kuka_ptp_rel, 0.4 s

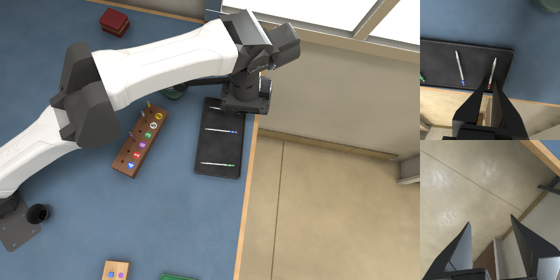R joints -1 24 76 79 89 5, 399 -295 879, 2 2 -100, 11 99 2, 75. L joints 14 63 31 75 82 -36, 559 172 781, 14 -19 -97, 78 62 0, 18. Camera 310 12 1372, 26 20 -94, 77 -63 8

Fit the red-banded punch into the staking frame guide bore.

L: PTP_REL {A1 0.00, A2 1.12, A3 -3.12, A4 0.95, A5 -0.07, A6 -1.06}
